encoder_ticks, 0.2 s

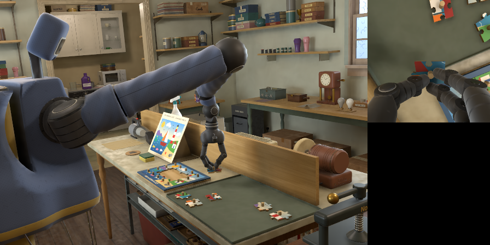R joints 112 27 -121 103 -65 15 22, 768 -119 102, 0 1 -100, -79 62 1, 0, tips 0 -10 176, 15 17 178, -15 6 177. Torso joints 641. Base. Camera -373 -1386 656, 60 78 -20, 78 -62 -8
3322,2355,671,3219,1304,2214,2297,0,0,-10,176,15,17,178,-15,6,177,641,0,0,2048

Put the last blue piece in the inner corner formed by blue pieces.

3317,2317,715,3218,1275,2225,2464,0,0,-8,175,15,13,177,-15,6,177,641,0,0,2048
